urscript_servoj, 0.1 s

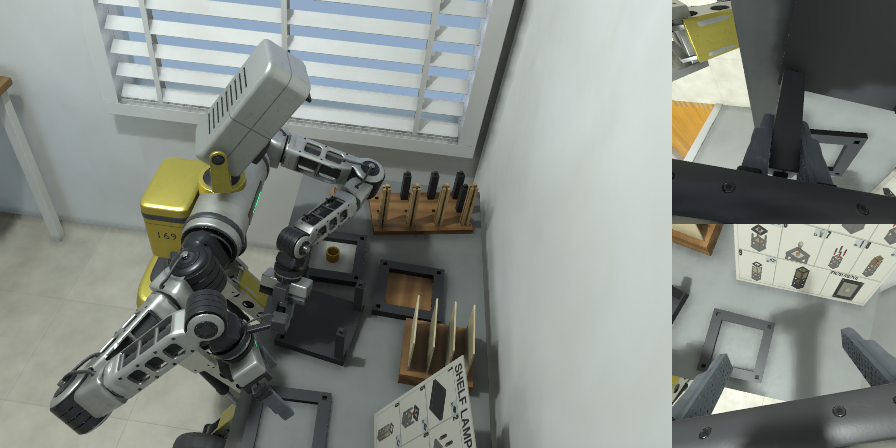R joints 110 116 -62 134 -74 100 -10, 249 -420 333, 50 0 -87, 43 -87 25, 110. L joints 76 2 -96 124 66 -69 22, 186 -123 98, -9 -40 -91, 98 -19 -1, 21. Torso joints 305. Base. Camera 381 -923 1245, -7 71 -70, 99 14 5
servoj([1.9236, 2.0307, -1.0883, 2.3313, -1.2867, 1.7522, -0.1799]) # right
rq_move(0) # right
servoj([1.3261, 0.0418, -1.6839, 2.1558, 1.1542, -1.2125, 0.3904]) # left
rq_move(206) # left
set_torso([0.305])
set_base([0.000, 0.000, 0.0000])

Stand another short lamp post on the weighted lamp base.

servoj([1.9238, 2.0321, -1.0894, 2.3320, -1.2873, 1.7509, -0.1809]) # right
servoj([1.2760, 0.1135, -1.6917, 2.1993, 1.0675, -1.1230, 0.3738]) # left
rq_move(254) # left
set_base([0.000, 0.000, 0.0002])
